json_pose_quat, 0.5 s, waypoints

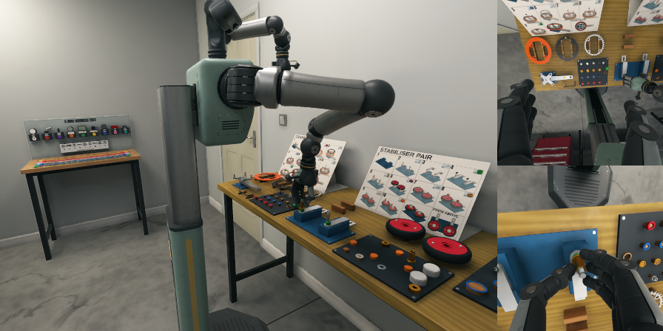R 354 -94 80, -4 14 -99, -15 98 15, 14, tips 0 -15 144, 23 8 145, 0 16 147, -23 10 145. L 431 225 529, 0 0 -100, 0 -100 0, 126, tips 0 76 145, 23 -74 147, 0 -74 147, -23 -74 147. Base. Camera -208 -980 495, 34 91 -24, 93 -36 -3
{"right": {"position": [0.354, -0.094, 0.080], "rotation": [0.013, 0.078, -0.994, -0.074], "gripper": 0.014, "thumb": [0.000, -0.015, 0.144], "index": [0.023, 0.008, 0.145], "middle": [0.000, 0.016, 0.147], "ring": [-0.023, 0.010, 0.145]}, "left": {"position": [0.431, 0.225, 0.529], "rotation": [0.000, 1.000, 0.001, -0.001], "gripper": 0.126, "thumb": [0.000, 0.076, 0.145], "index": [0.023, -0.074, 0.147], "middle": [0.000, -0.074, 0.147], "ring": [-0.023, -0.074, 0.147]}, "base": [0.000, 0.000, 0.000]}

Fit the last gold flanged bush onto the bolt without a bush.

{"right": {"position": [0.354, -0.094, 0.083], "gripper": 0.024, "thumb": [0.000, -0.021, 0.144], "index": [0.023, 0.020, 0.146], "middle": [0.000, 0.020, 0.146], "ring": [-0.023, 0.020, 0.146]}, "left": {"position": [0.431, 0.225, 0.528]}}
